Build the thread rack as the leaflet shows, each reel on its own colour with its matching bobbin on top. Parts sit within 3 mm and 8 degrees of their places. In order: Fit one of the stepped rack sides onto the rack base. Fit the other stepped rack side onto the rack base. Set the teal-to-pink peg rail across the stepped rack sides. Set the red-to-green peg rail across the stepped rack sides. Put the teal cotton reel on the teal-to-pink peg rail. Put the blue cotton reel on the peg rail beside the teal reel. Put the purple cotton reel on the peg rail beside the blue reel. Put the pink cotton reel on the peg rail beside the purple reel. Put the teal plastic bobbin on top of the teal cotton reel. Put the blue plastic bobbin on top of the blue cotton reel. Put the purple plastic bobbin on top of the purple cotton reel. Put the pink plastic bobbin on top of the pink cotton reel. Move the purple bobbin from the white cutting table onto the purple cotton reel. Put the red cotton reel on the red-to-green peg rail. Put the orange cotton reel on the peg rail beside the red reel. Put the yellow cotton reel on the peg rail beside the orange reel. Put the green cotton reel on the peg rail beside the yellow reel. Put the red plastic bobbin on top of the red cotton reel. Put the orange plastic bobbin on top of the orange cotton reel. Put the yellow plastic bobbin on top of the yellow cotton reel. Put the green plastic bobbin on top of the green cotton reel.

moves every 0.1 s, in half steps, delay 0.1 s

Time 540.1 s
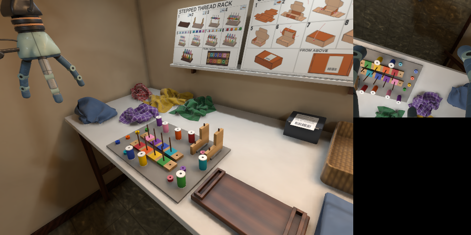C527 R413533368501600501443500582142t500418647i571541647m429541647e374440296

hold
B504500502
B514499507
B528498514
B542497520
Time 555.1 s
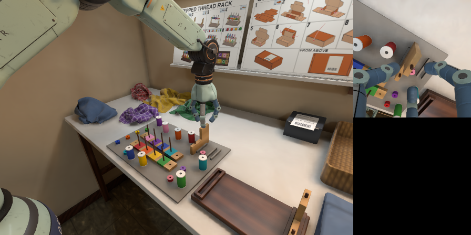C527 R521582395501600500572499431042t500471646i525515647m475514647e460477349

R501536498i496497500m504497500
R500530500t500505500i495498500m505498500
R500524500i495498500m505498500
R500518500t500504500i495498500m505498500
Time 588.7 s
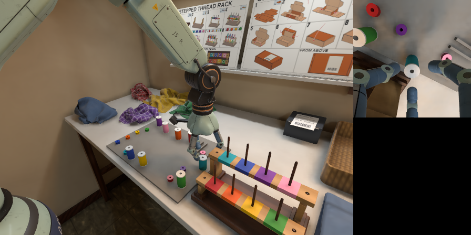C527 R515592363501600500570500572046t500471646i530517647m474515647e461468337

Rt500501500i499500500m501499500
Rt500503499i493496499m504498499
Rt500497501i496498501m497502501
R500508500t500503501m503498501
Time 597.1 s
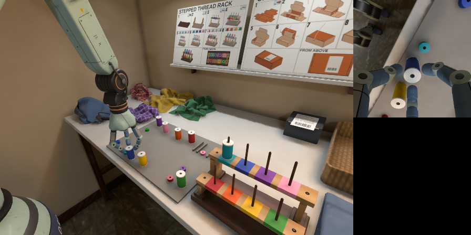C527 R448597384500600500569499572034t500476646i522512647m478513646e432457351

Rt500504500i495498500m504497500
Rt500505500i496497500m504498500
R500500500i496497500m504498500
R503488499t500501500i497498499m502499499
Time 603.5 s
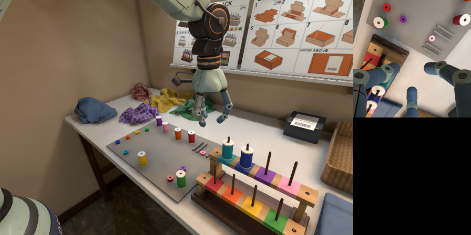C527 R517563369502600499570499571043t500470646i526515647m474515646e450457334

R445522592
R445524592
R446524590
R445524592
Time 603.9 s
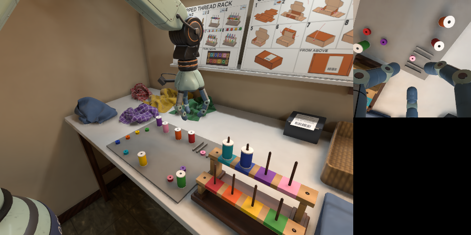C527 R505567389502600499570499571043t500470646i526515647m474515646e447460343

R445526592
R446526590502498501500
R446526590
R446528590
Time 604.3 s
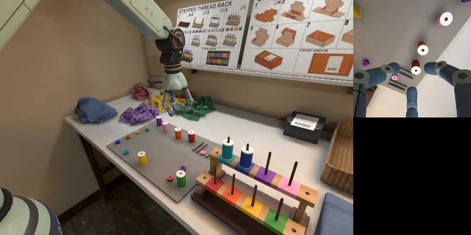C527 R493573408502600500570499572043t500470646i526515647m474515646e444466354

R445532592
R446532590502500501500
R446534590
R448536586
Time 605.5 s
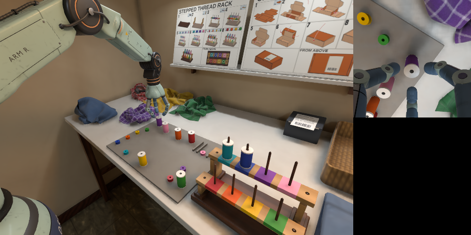C527 R471592444501600500570499572043t500470646i526515647m474515646e438488375

R501516498t500505500i496498500m504498500
R501532498
R501534498t500505500i496498500
R502522501t500505500i496498500m504498500
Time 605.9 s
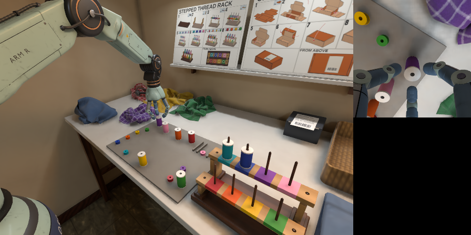C527 R471597444501600500570499572036t500475646i523513647m477513646e439490376

R500512500t500505500i496498500m504498500
Rt500505500i496498500m504498500
Rt500505500i496497500m504498500
R500496500t500505500i496497500m504498500
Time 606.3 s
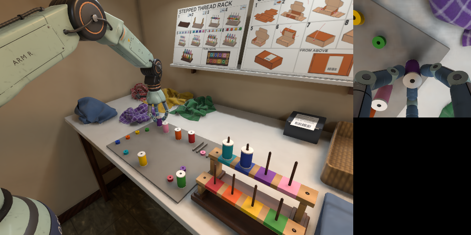C527 R471599444501600501570499572026t500480647i519511647m481511646e439491377

R501478498t500501500i499499500m501500500
R506456492t500503498i495497497m504497498
R517440472t500506497i490495495m508494496
R530430452t500509496i488493494m511493494
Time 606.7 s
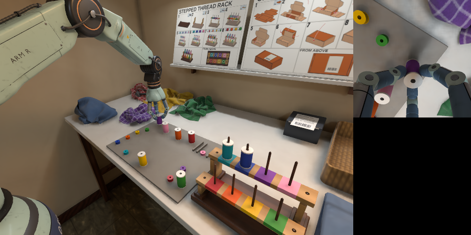C527 R472592443501600501569499572024t500482647i518510647m482510647e439485373

R540432437i489494495
R545438428m511495495
R550442424
R551444420
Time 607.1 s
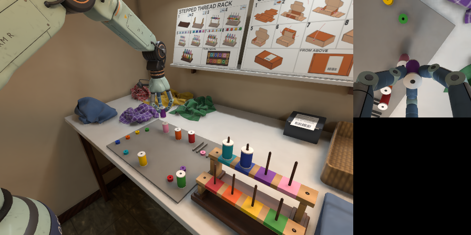C527 R481578429501600501570498572022t500482646i517510646m483510646e441472362

R550446419
R550448417
R551452420
R551456420
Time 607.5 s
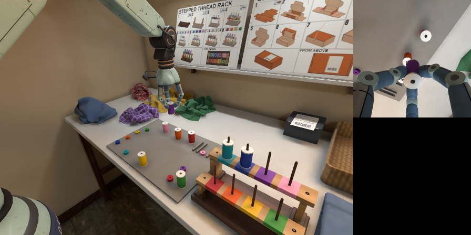C527 R491568413501600501570498572022t500482646i517510646m483510646e443464353

R552458418
R554460415
R554464415
R554468415
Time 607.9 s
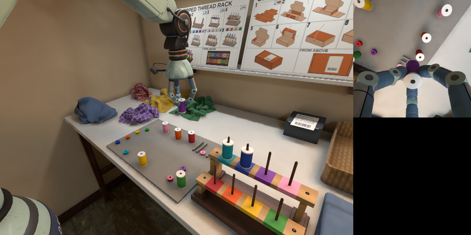C527 R504558393501600501570498572022t500482646i517510646m483510646e445457340

R555472413
R556476411
R557480412
R557484412
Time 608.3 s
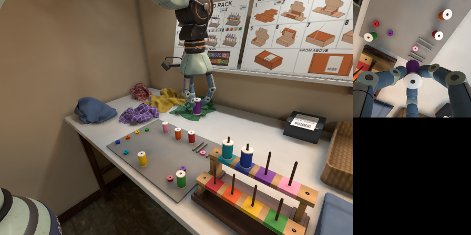C527 R516552374501600501569499572022t500482646i517510646m483510646e448455332

R556488411
R556492409
R556496409
R559498408
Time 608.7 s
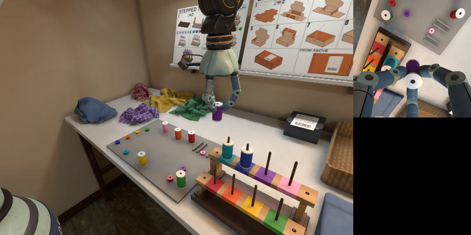C527 R528550355501600501569499572022t500482646i517510646m483510646e453456325

R558500410
R556500411
R551502416
R546504427
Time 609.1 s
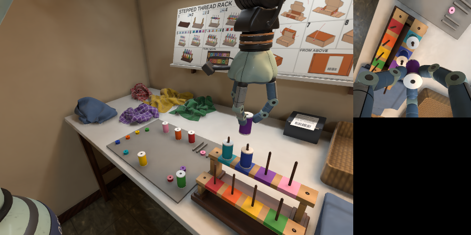C527 R541550335501600500569499572022t500482646i517510646m483510646e461460318

R534508449
R519514471
R508510488
hold
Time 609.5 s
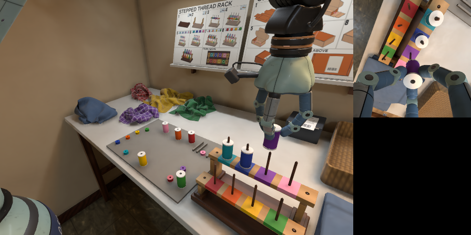C527 R547552325501600500569499572022t500482646i517510646m483510646e465463316

hold
hold
hold
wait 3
R498504499
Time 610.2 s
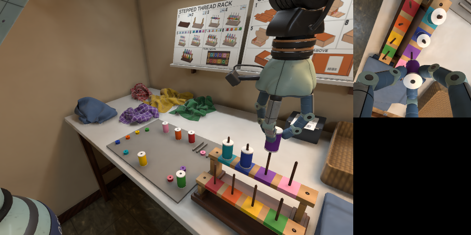C527 R547552325501600500570499572022t500482646i517510646m483510646e465463316

R498508499
R498512499
R498516499
R500526500
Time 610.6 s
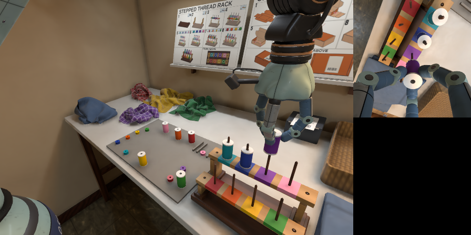C527 R547554325501600500570499572022t500482646i517510646m483510646e465463316

R500536500
R500544500
R500548500
R500546500
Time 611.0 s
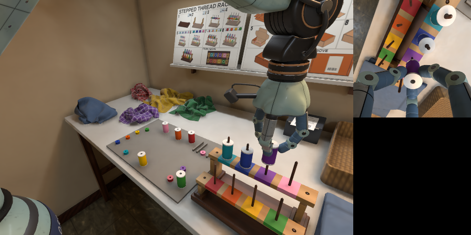C527 R547563325501600500569499572022t500482646i517510646m483510646e468466316

R500538500
R501528498
R501520498
R500510500
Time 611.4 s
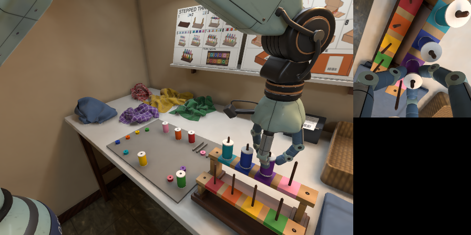C527 R547570325501600500569499572022t500482646i517510646m483510646e470469316

hold
hold
hold
Rt500504498i495498498m505497498
R500500500500502500500t500500499i499500500m501500500
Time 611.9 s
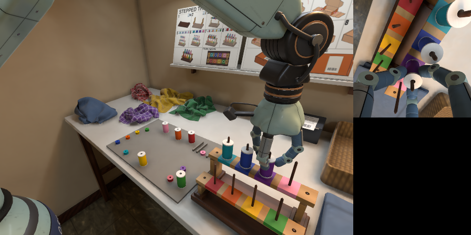C527 R547570325501600500569499572022t500482646i517510646m483510646e470469316

R502498501t500498500i502501500m498501500
R502492501t500496500i503502500m496502500
R502476501t500489500i508505499m492505499
R499458502m492505500
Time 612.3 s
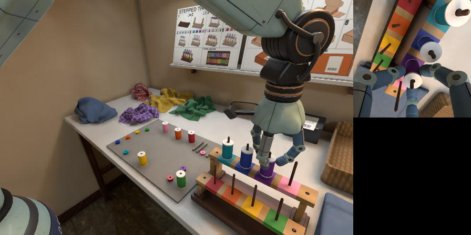C527 R548568325501600500570499571031t500477646i521512646m479512646e469468316

R492452514t500493500i505503500m495503500
R480456530
R464468556
R452480577
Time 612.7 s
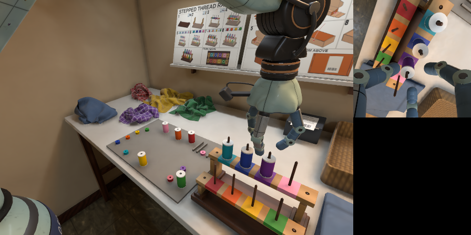C527 R543559332502600500570499571043t500470646i526515646m474515646e463463319

R445492587499500502500
R443500588
R443508588
R443510588
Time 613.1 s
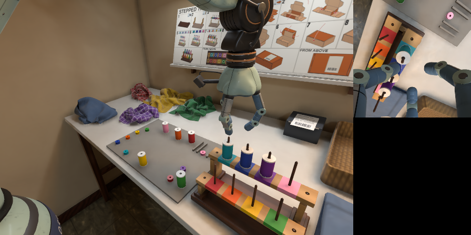C527 R531559351501600499570500571043t500470646i526515646m474515646e456458326

R443514588
R445516587
R443520586
R444522585
